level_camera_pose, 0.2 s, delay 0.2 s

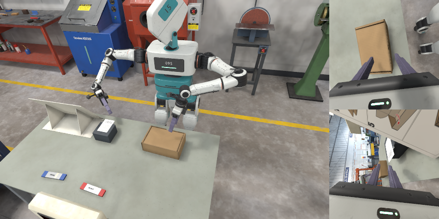R -462 952 1075, 52 23 -82, -2 96 27, 30. L -11 933 879, -30 95 -11, 34 21 92, 80. Base. Camera 1869, -5 67 74, 100 7 0
R384738519552523418498596527030 L497733470470595489534521592080 B500500500

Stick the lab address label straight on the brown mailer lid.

R379742519552517417507597525030
